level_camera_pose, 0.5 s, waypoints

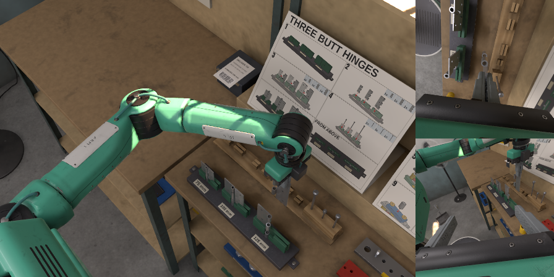R 115 912 173, -40 38 83, 91 5 42, 110. L 135 1044 565, 0 100 0, 74 0 67, 2. Base. Camera 1227, -4 83 56, 100 5 0
R529728293460538583591505542110 L534761391500600500574500567002 B500500500

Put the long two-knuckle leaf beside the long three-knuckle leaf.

L534759368499600500574501567000
